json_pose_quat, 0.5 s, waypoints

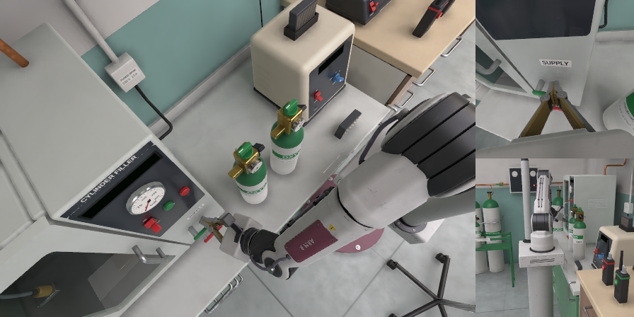R 323 582 201, 77 32 -56, 37 -93 -1, 0. Camera 128 520 904, 35 -18 -92, -69 -72 -12
{"arm": {"position": [0.323, 0.582, 0.201], "rotation": [0.095, -0.867, -0.165, -0.460], "gripper": 0.000}}

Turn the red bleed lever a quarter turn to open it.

{"arm": {"position": [0.276, 0.562, 0.202], "rotation": [0.089, -0.870, -0.169, -0.454]}}
